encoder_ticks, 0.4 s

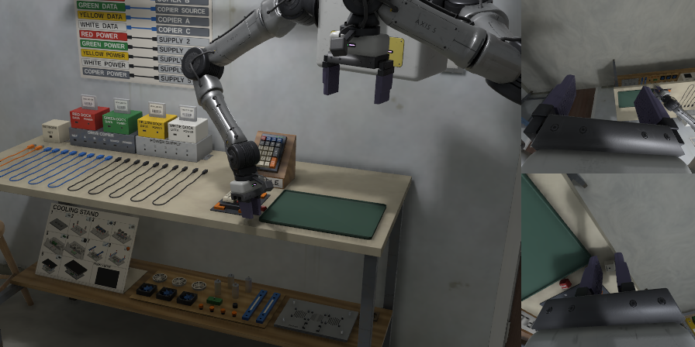R joints 18 60 -87 111 29 -44 -15, 194 -282 40, 1 18 -98, 100 -7 0, 23. L joints 77 41 -58 102 85 -115 57, 523 225 538, 0 0 -100, 0 -100 0, 94. Torso joints 587. Base. Camera 1516 783 800, -74 -58 -35, -62 79 1
2249,2736,1059,3314,2377,1547,1874,23,2928,2510,1390,3207,3014,738,2701,94,587,0,0,2048

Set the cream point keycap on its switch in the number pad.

2241,2713,1056,3265,2375,1573,1865,27,2928,2510,1390,3207,3014,738,2701,94,587,0,0,2048
